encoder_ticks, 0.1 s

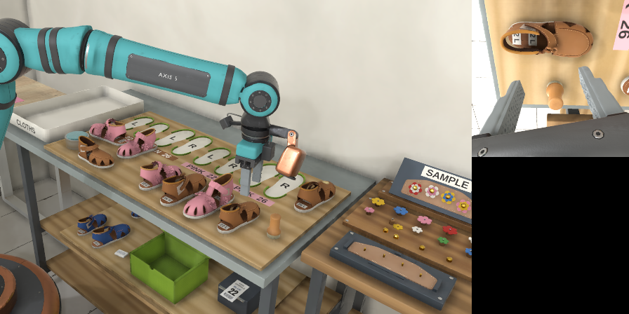R joints 47 18 83 0 80 21, 584 -569 134, 0 1 -100, 93 36 0, 62. Base. Camera -130 -1181 675, 65 61 -45, 71 -71 7
2588,2248,2987,2052,2958,2290,62,0,0,2048

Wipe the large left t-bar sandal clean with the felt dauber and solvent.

2600,2294,2936,2048,2959,2467,62,0,0,2048
